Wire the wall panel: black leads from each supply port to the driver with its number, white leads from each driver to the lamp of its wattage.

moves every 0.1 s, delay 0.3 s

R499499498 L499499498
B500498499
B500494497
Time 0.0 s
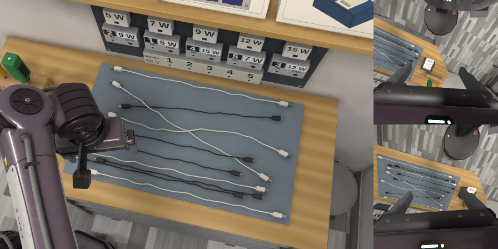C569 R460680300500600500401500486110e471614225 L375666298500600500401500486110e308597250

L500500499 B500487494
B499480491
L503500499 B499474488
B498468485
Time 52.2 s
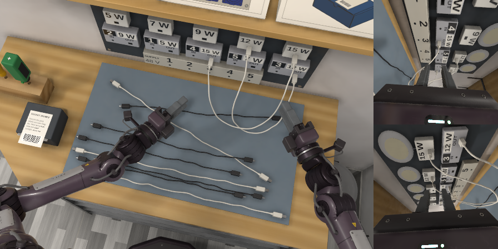C569 R565735350466510593508599492027e607704214 L497758364567510573510401505027e384732278

R493517490489508489500 L465507498494490514500
R493518490489508489500 L465508498493491514500
R493518490490508488500 L464508497493491514500
R494517490490508488500 L464507497494490514500
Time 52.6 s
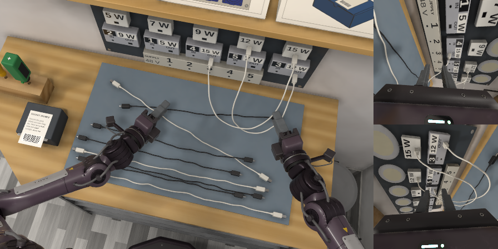C569 R562743346481529594523594475027e607703214 L482762362552530580529406517027e376727275

R494517490489508489500 L465507497494490515500e492489502
R495516491489508489500 L467507498493491515500
R495516491489508488500 L469507498493491514500
R495515492489508488500 L472506498494490514500
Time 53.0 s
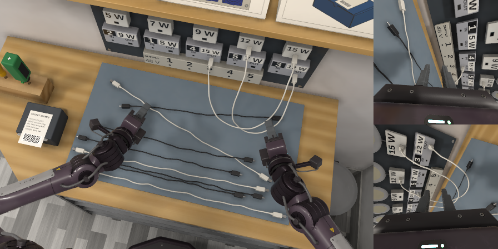C569 R560750342496544590534585460027e606707215 L468765361534546582543415530027e372722274

R495514493490508489500 L473506498494490514500
R495514493490508489500 L474506498493490514500
R495514492489508489500 L474507498493490515500
R495514492489508489500 L474506498494491515500
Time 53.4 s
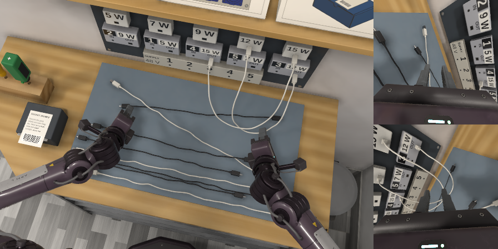C569 R558758338518558579542568440027e600718223 L453769360508561579556432547027e370720275

R496514492489508489500 L474506498494491514500
R496513492489508488500 L474506498493490514500
R495513492490508488535 L474505497493490515535
R495513492490508489500 L474505497494491515500
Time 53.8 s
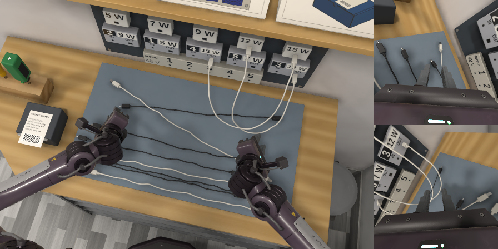C569 R556764335535564568545552427027e596723231 L443771360485567573561448560027e373724275

R495513492489508489500 L476505497494491514500
R496515493489508489500 L480509497494490514500
R497518495490508489500 L485513498494490514500
R498522497490508489500 L490518499494491514500
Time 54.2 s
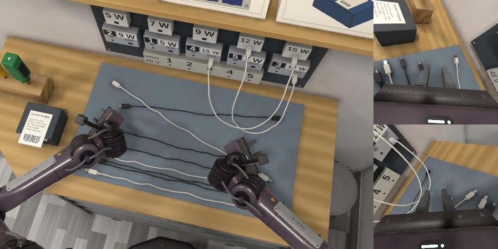C569 R554771332557566550542529414027e588728246 L430774359457568560560472575029e379730276

R499523497491507490500 L495521499494492513500
R500518498493505493500 L499518499496494509500
R500512498495504495500 L501512498497496506500
R500507498 L501506498499497504500
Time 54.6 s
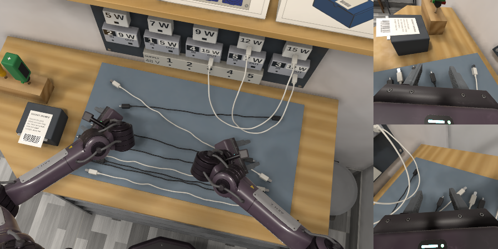C569 R552780331573560532534508406062e578732255 L424782358436562546552492585062e388732282

L500502498
R500500499500500500500 L500500499500500500500
L500499499
hold
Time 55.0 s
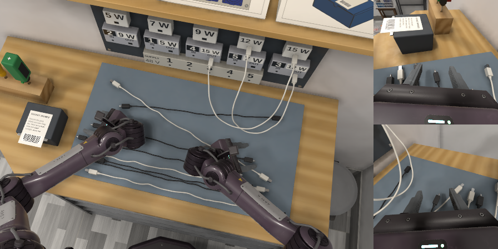C569 R552785330578557524530500405062e574734257 L424787358428557539547499588062e393733285

hold
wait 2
R501499499 L501499499
R502499499 L502499499
hold
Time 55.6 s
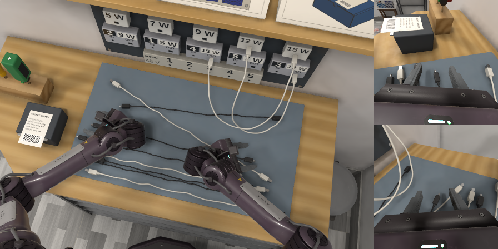C569 R552785330578557524530500405062e574734257 L424787358428557539548500588062e393733285

hold
hold
R500503499500502500470 L501503499500499500467
R501507499500505500500 L502507499500497500500
R501511500500506500500 L503511500500496500500
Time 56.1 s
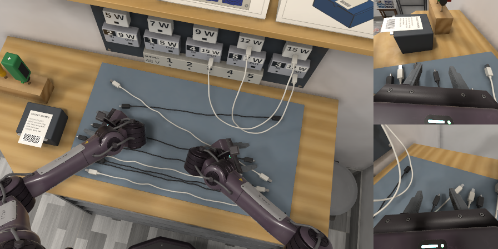C569 R553785330578557524530500405062e574734257 L424787358428557539548500588062e393733285

R501513500500507500500 L504514501500495500500
R500514499501505500500 L503514500
R500512499 L501512499
R500510499 L500510499
